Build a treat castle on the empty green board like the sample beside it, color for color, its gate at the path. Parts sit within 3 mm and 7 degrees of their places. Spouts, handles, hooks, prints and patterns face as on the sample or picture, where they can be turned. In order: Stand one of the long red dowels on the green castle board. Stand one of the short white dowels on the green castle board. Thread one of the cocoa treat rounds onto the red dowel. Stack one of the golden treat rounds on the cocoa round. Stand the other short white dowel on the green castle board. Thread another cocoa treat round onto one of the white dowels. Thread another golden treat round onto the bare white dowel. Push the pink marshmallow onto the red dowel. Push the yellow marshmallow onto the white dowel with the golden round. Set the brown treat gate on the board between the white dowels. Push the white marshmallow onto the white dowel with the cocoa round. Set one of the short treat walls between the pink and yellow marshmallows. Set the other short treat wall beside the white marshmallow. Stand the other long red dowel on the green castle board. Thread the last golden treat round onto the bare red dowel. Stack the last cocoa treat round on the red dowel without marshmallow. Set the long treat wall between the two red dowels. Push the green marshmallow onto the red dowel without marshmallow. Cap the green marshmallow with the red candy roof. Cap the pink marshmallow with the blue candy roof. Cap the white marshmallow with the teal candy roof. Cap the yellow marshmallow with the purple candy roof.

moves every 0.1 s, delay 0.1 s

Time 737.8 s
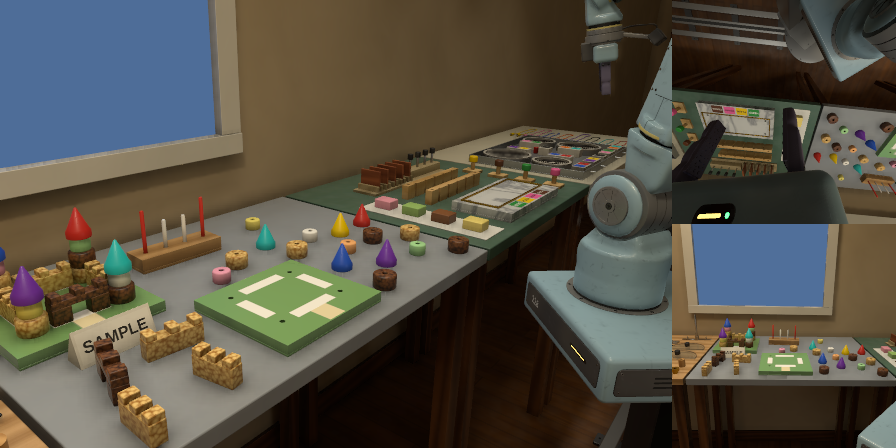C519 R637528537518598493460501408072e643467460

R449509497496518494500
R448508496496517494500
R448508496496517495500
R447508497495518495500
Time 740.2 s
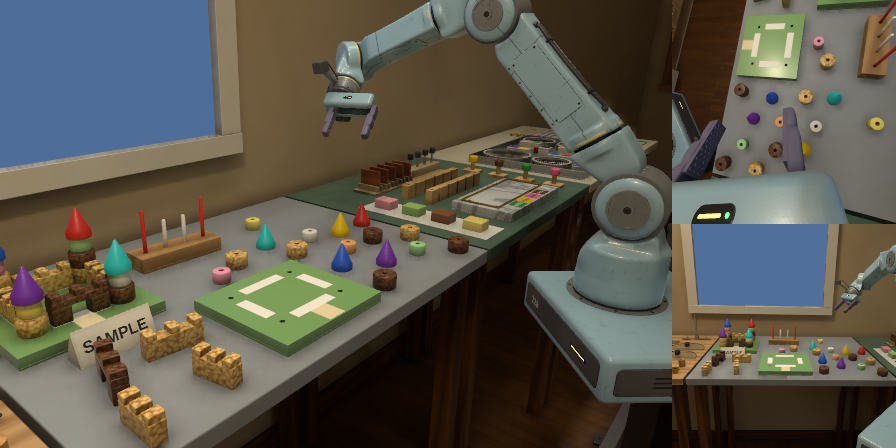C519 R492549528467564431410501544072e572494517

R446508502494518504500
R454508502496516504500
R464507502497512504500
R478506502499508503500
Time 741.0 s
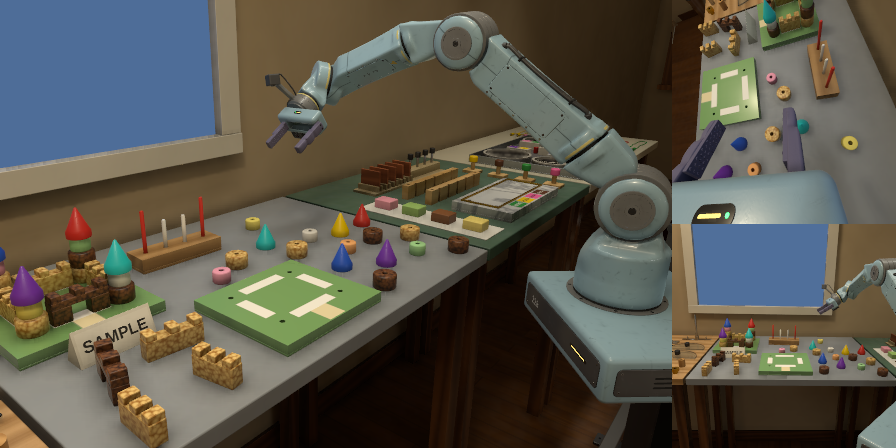C519 R469554528446556437424500565072e561503516

hold
hold
R498495500500501500500
R494492500500503500460
R486496499500508500460
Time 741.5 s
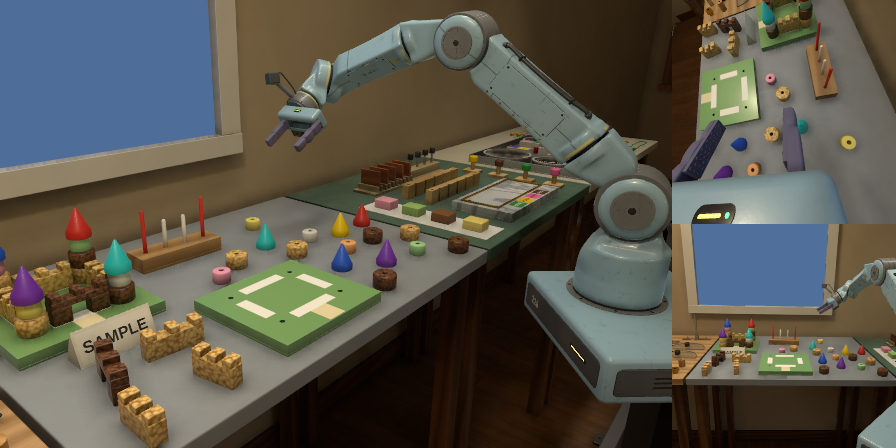C519 R468552528444556438426500567071e561503515

R477503498499513501460
R472511498499516501461
R469517498500518501500
R465522497500519501500
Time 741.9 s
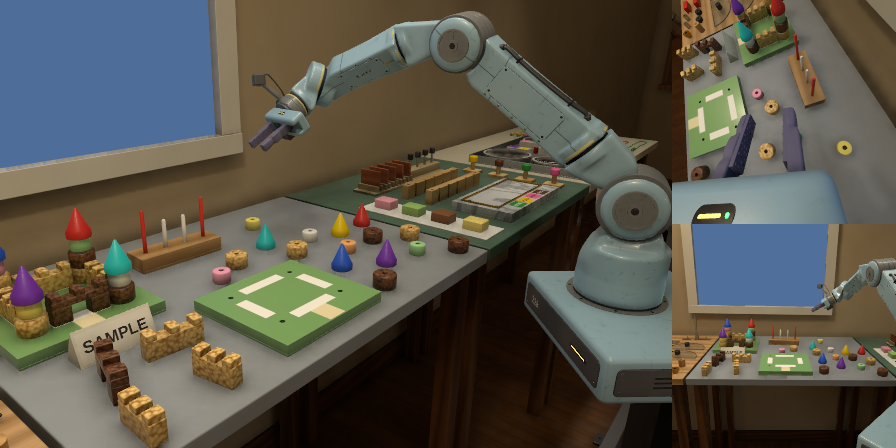C519 R456556527431554452442500582022e557504510

R463525497500519501500
R460529497500516500500
R458530496500513500500
R463528496500510501500
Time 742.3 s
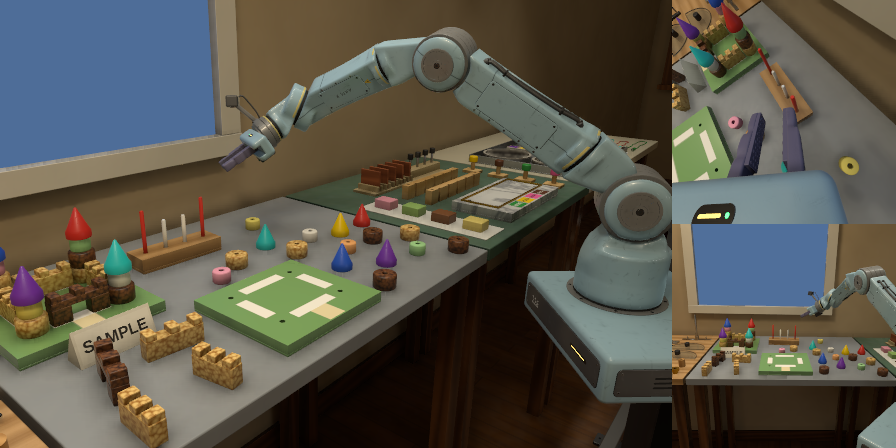C519 R441566526423554467461500592022e550511506

R472524497500508501500
R484516499500505501500
R492510500500503501500
R497504501
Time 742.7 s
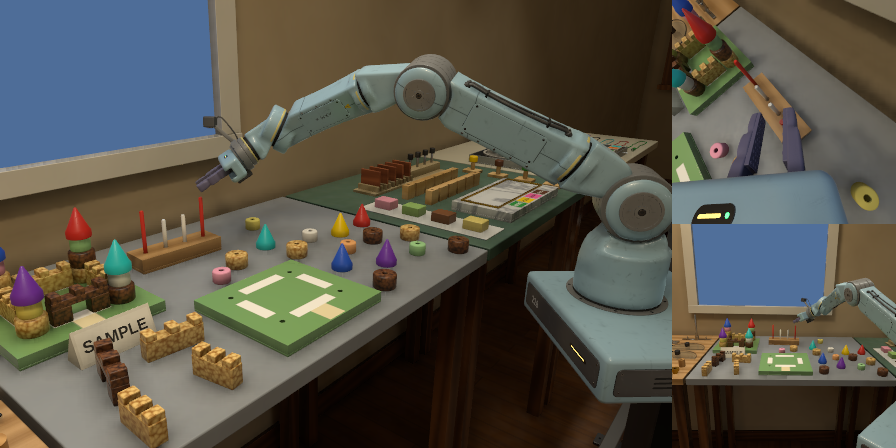C519 R431575524419553475471500596022e542523503

hold
hold
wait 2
R499506501
R498513502
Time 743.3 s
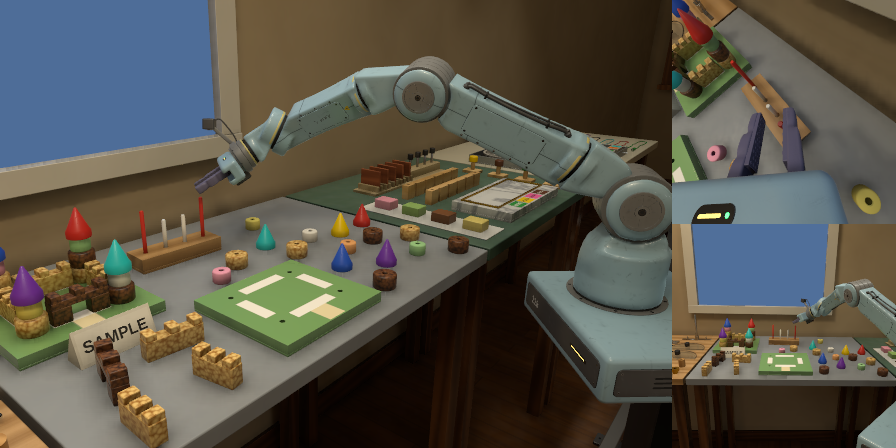C519 R431576524419553475471500596022e542524503

R498523502
R499530500
R499533499
R500531499
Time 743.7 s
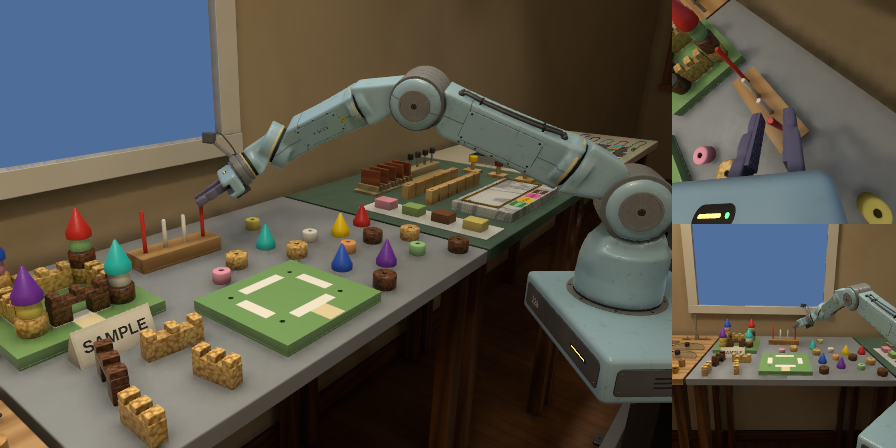C519 R430586525419553475471500596022e540530506

R501521498
R502512496500500500478
R502504496
R501502498
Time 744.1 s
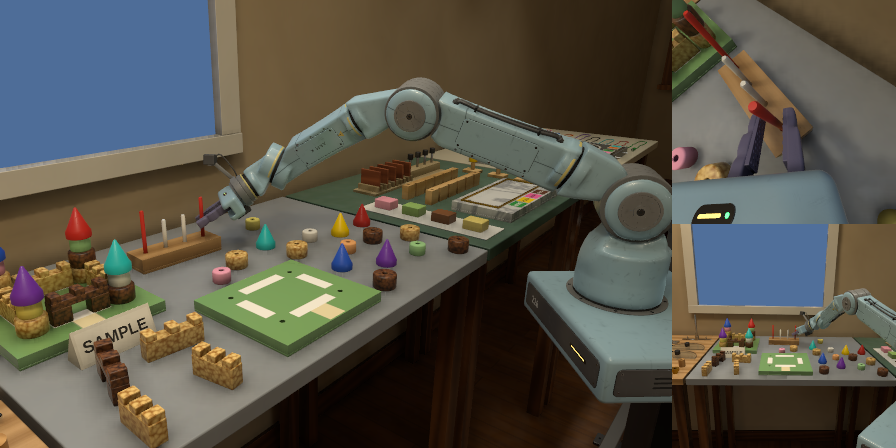C519 R430595524419553475471500596015e539533506

R500500499
hold
hold
R500493500
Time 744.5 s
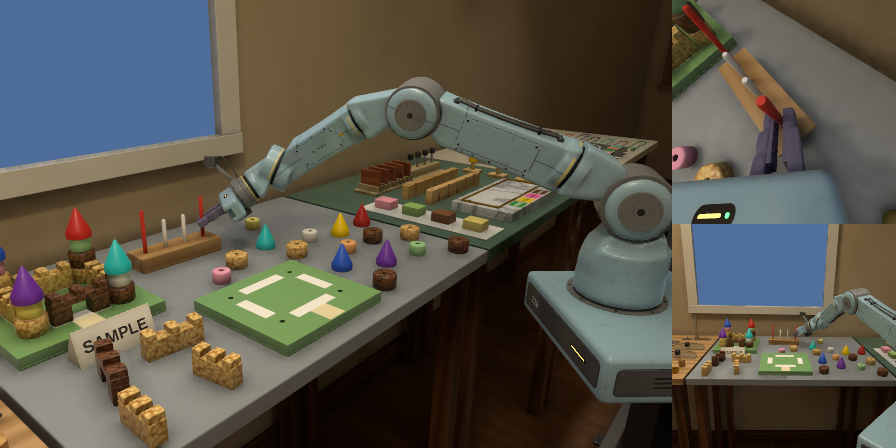C519 R430595523419553475471500596006e539532506

R500486500
R500480499
R501479497500498500500
R505480488500494500500
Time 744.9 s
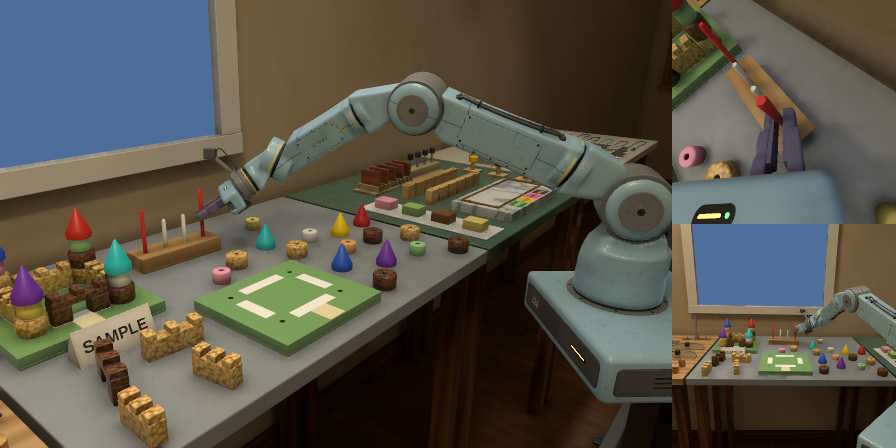C519 R430589523419553475470500596006e540528505

R509483478500490500500
R512490469500485500500
R514495465500482500500
R516499462500481500500
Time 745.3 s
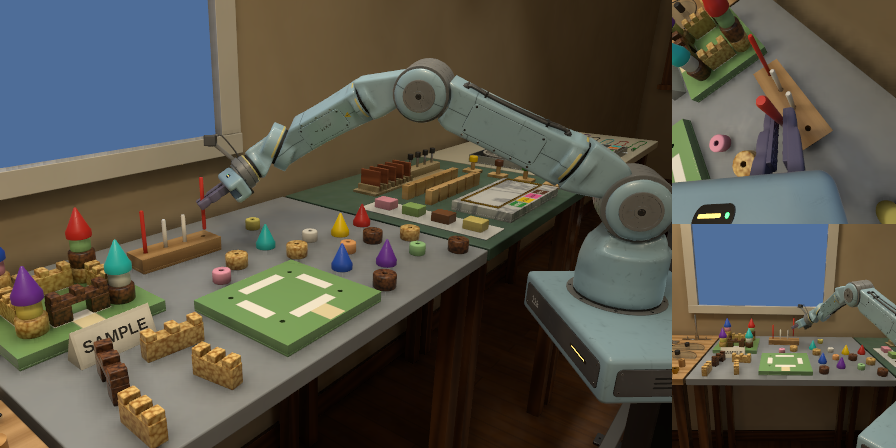C519 R434583515423553464457500590006e542523504

R518501458500482500500
R520502453499483499500
R521502450500486499500
R521503450500491500500
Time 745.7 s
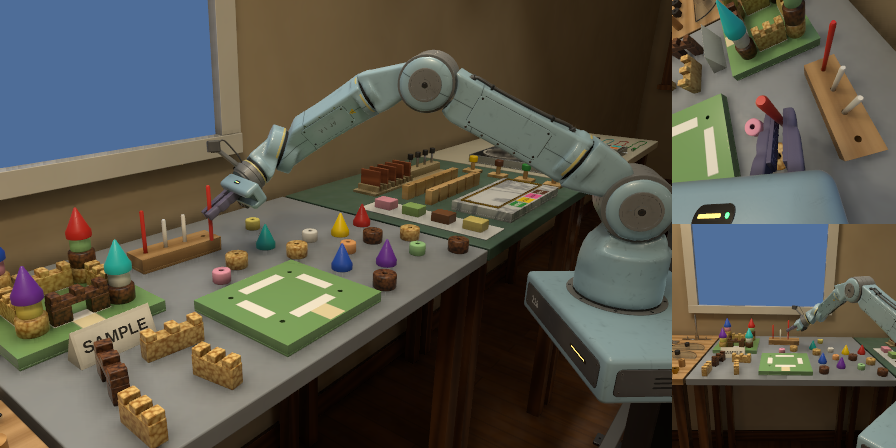C519 R443583494437553443433500574006e544517500

R521503450500494500500
R518504457500496500500
R515505466
R509505480500499499500
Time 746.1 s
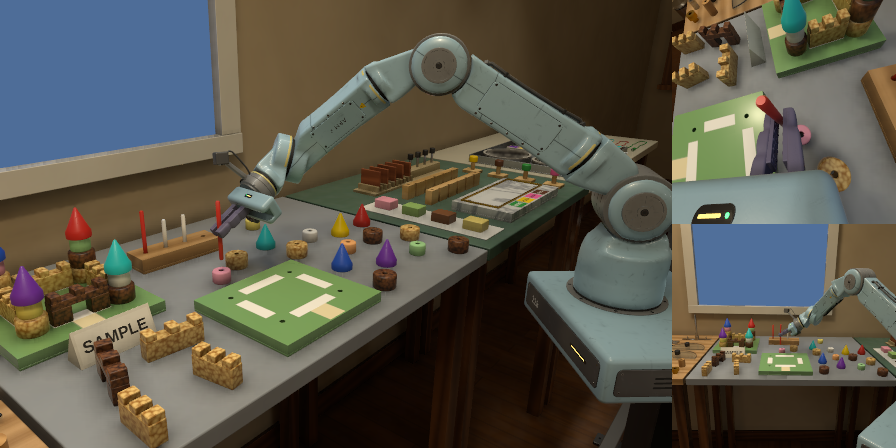C519 R451584474441553439427499569006e547510493

R504504490
hold
R500501499
hold
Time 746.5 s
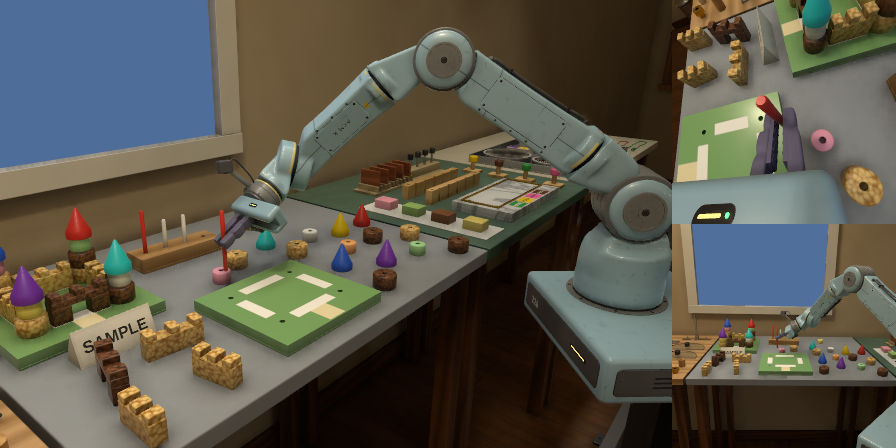C519 R452586470442553438427500568006e547510492

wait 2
R500495501
R500492501
R500497502500499501500
R499505503501499501500
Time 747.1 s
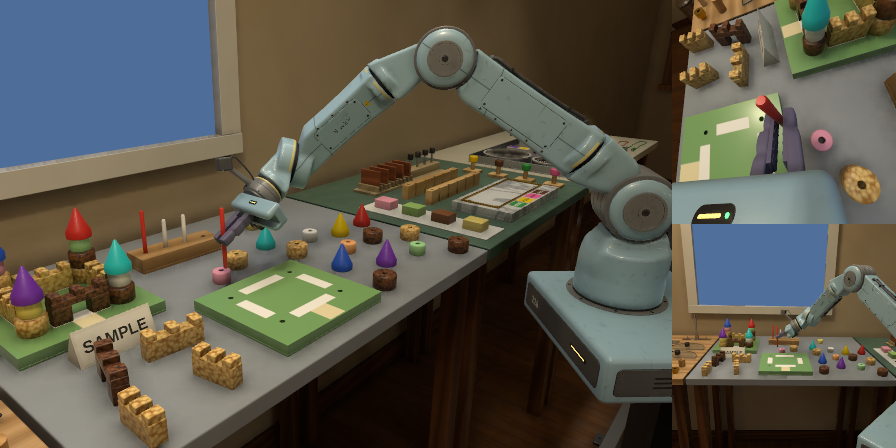C519 R452584470442553438427500568006e548509492

R499508503
R500506501
R500504500
hold
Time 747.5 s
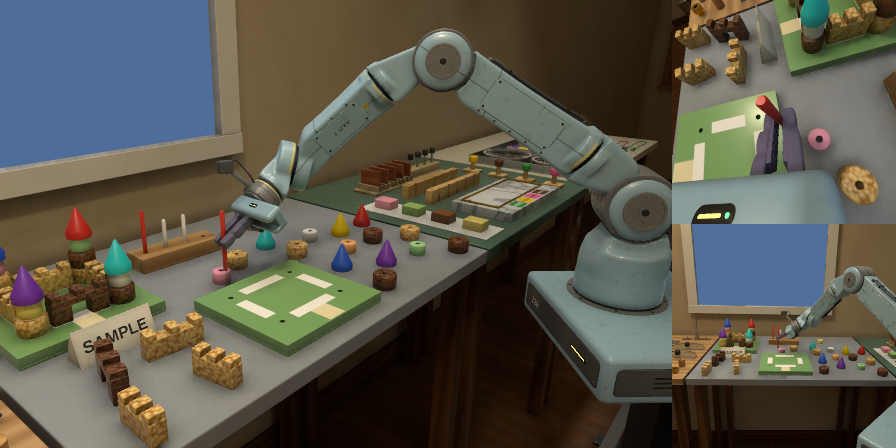C519 R452586471442553438426499568006e547511493

hold
hold
hold
R502500495
R504501488
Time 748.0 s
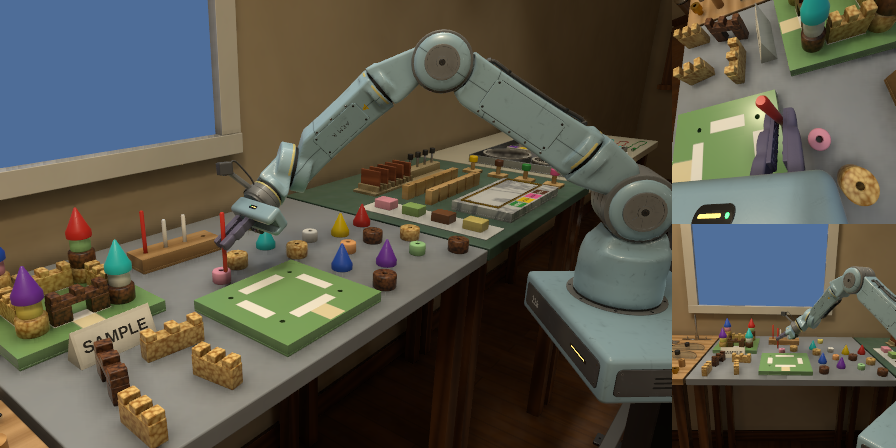C519 R452587471442553438427499568006e547511493

R507501479
R509502474501500501500
R509503473
R508506476
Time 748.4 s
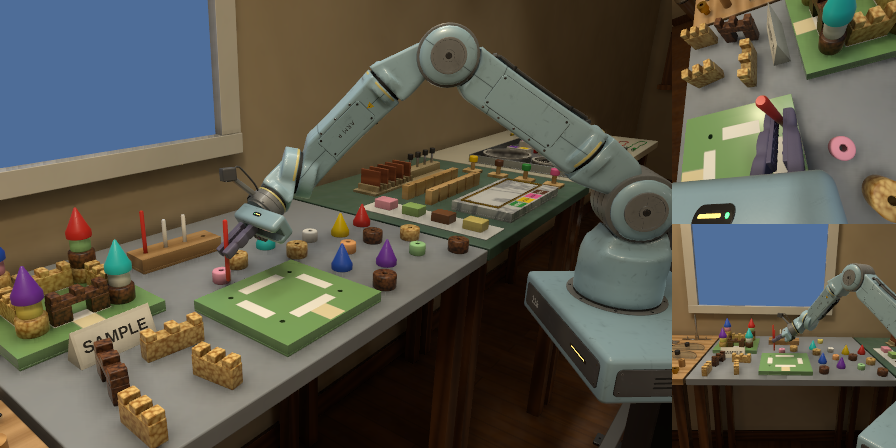C519 R456588460442553439427498568006e548508488

R505508484
R502508493
R501508498
R500507499
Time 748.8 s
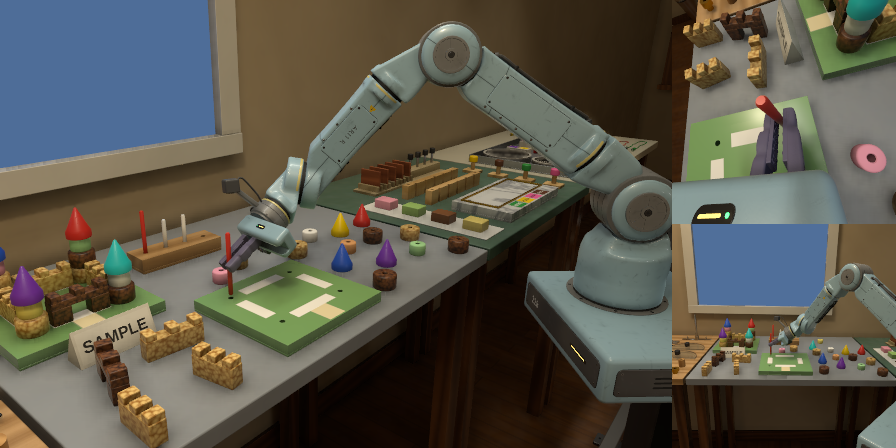C519 R457591456442553439427498568006e548508486

R500509500
R499511499
R500513499
R500514499
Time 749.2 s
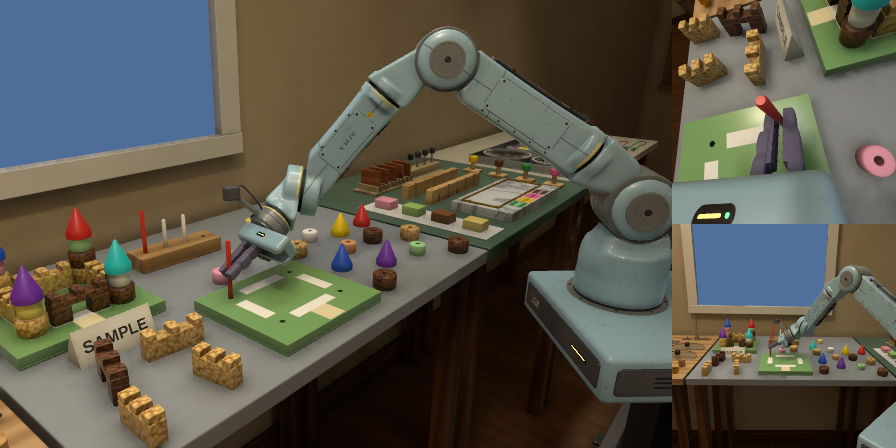C519 R457594456441552438427498568006e546511487

R499513499
R499511499
hold
hold
R500505499
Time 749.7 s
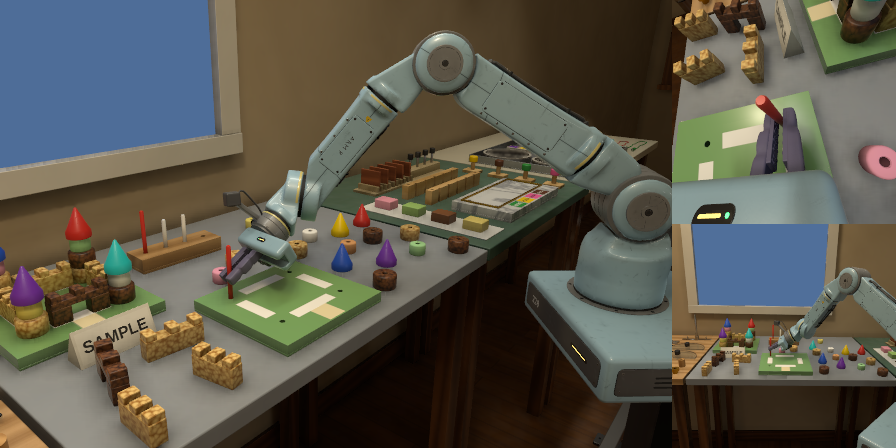C519 R457595456441552438427498568006e545512487

R500501500501500499516
hold
R500500500
hold
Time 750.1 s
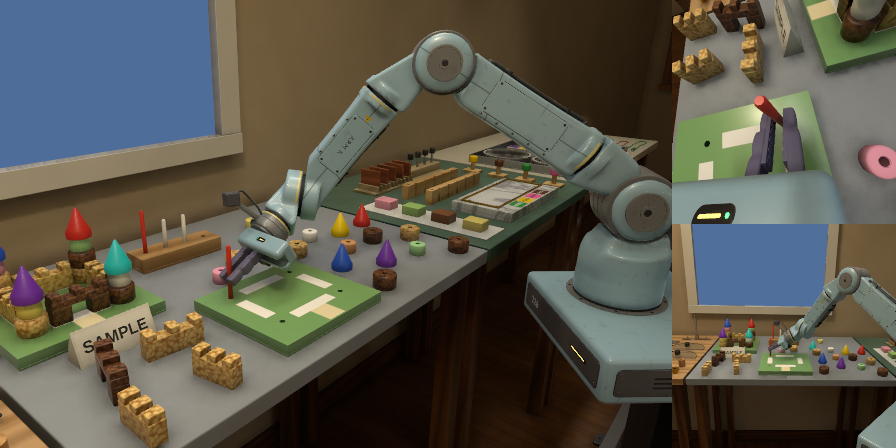C519 R457596456442553439427498568021e546512487

hold
R499499501
R497497503
R497491503
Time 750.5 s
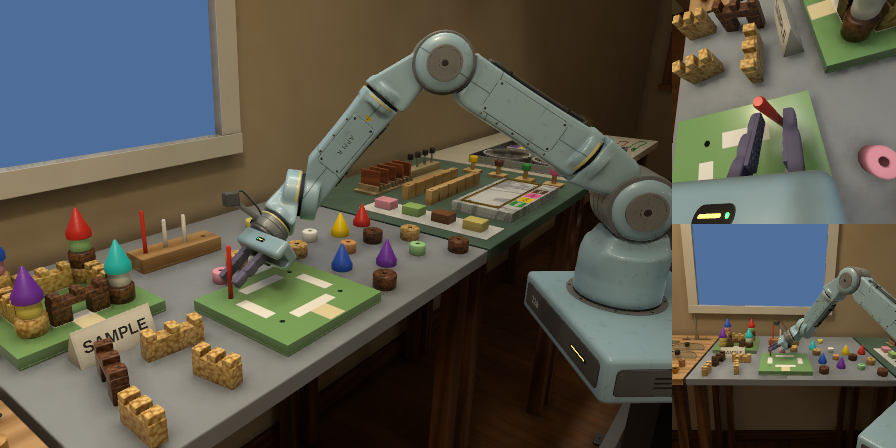C519 R457595456442553439426498568022e546512487

R499484501
R500472500
R499462501
R497458505500501500500
